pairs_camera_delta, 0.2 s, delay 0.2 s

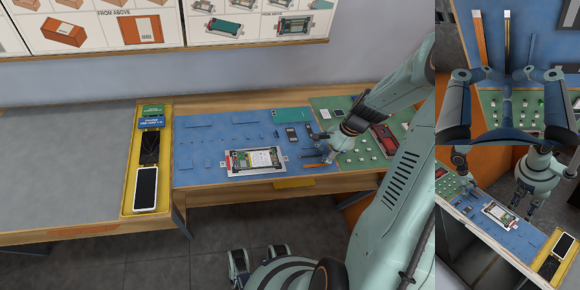R 392 33 748, -5 54 84, 41 -76 51, 19, tips 0 -17 132, 15 9 133, -15 8 132. Base. Camera 1488, 0 -53 -85

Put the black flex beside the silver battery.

position x=-1 y=+5 z=+7 thumb thumb_x=+0 thumb_y=+0 thumb_z=+0 index index_x=+0 index_y=+0 index_z=-1 middle middle_x=+0 middle_y=+0 middle_z=+0
